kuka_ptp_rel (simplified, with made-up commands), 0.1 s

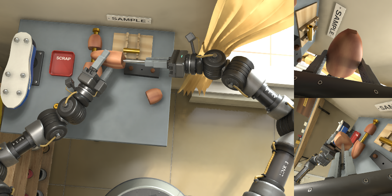R joints 70 49 -71 97 -24 22 -63, 624 -132 179, 30 93 -21, 62 -35 -70, 9. L joints 66 29 -87 100 14 -24 -9, 667 -6 150, 71 -70 -3, 19 16 97, 70. Torso joints 681. Base. Camera 255 -38 1286, 22 -6 -97, -20 -98 1

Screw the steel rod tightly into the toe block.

R: PTP_REL {A1 -1.13, A2 -0.29, A3 2.21, A4 0.21, A5 -1.68, A6 -0.83, A7 11.36}
R: GRIP(0.3)
L: GRIP(60.5)
